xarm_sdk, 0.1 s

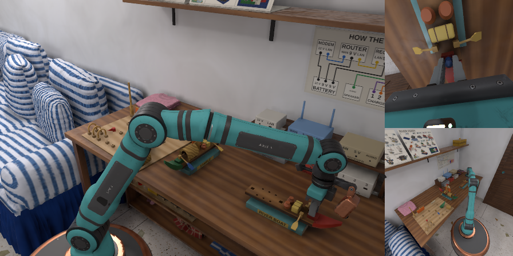R 540 -697 866, 1 3 -100, 100 6 1, 17. Base. Camera -299 -938 1609, 63 61 -48, 69 -73 -1
arm.set_servo_cartesian([539.6, -696.6, 866.5, 179.2, -1.9, 93.3])
arm.set_gripper_position(135)
base.move(0.0, 0.0, 0.0)

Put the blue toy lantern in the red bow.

arm.set_servo_cartesian([539.4, -696.6, 865.8, 179.1, -1.9, 93.3])
arm.set_gripper_position(229)
base.move(0.0, 0.2, 0.0)
